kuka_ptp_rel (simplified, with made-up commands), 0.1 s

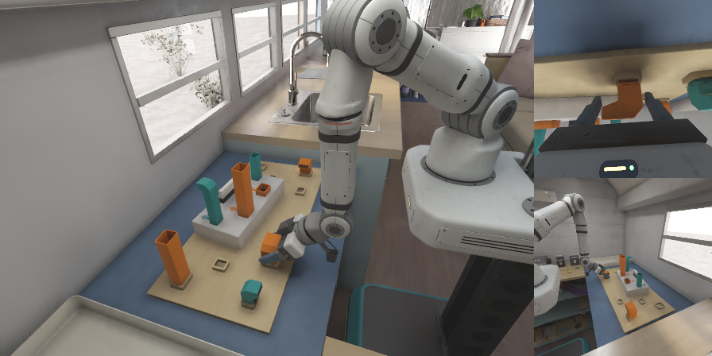R joints -41 56 128 42 -51 2, 502 234 53, 75 -4 -66, 4 100 -1, 78. Torso joints 611. Camera 315 735 628, 28 -79 -55, -95 -30 -6

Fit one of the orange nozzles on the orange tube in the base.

GRIP(74.4)
